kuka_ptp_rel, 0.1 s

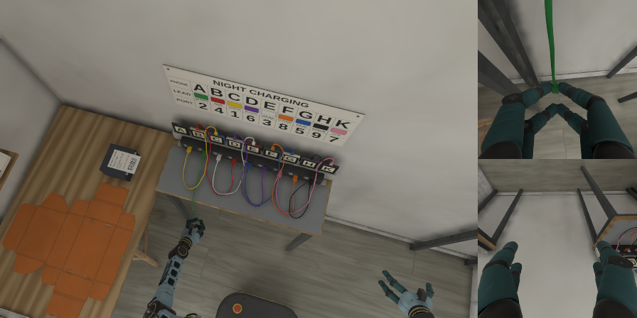R joints 28 75 21 132 -92 110 128, 391 -350 1056, 57 0 -82, 0 100 0, 112, tips 19 -66 131, 19 66 131, -19 66 131, -19 -66 131. L joints -9 35 -11 66 96 -12 26, 461 411 490, 75 -9 -65, -12 -99 0, 5, tips 19 7 130, 19 -14 131, -19 -5 130, -19 5 130. Torso joints 568. Base. Camera 249 139 2227, 32 10 -94, 28 -96 0

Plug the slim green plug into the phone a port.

R: PTP_REL {A1 -0.11, A2 -0.15, A3 0.11, A4 0.04, A5 -0.11, A6 0.09, A7 -0.04}
L: PTP_REL {A1 -2.81, A2 -3.78, A3 6.49, A4 3.04, A5 -12.00, A6 -4.16, A7 7.88}
L: GRIP(0.0)
